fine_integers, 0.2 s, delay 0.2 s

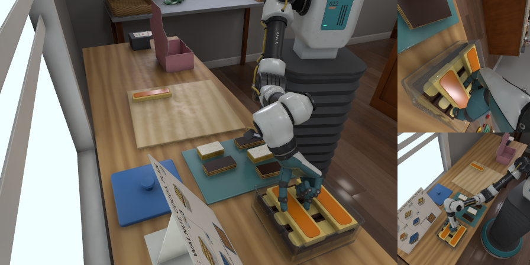R 622 -255 82, 63 -9 -77, -29 89 -34, 39, tips 15 10 124, 15 83 125, 6 44 74, -10 40 66, -21 39 59. Base. Camera 1063 -506 647, -80 3 -60, 4 100 -1
62209,-25468,8199,-5213,24166,-3111,3859,1532,996,12410,1485,8332,12508,644,4378,7426,-951,4015,6609,-2137,3913,5950,0,0,0

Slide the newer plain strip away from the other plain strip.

62407,-26114,8189,-5215,24168,-3103,2792,1533,1853,12416,1529,7373,12516,646,4379,7399,-951,4016,6516,-2133,3931,5936,0,1,0
